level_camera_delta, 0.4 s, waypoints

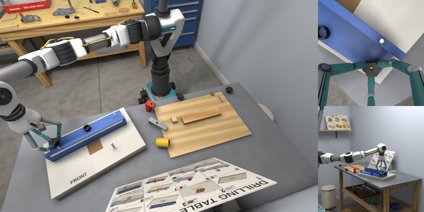R -453 580 266, 0 100 1, -79 0 -61, 27, tips 0 -19 198, 18 10 198, -17 11 199. Base. Camera 654, -2 79 61, 100 2 0

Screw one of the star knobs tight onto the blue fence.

R499500499499578499521t500538483i452472471m548472471 B500500500
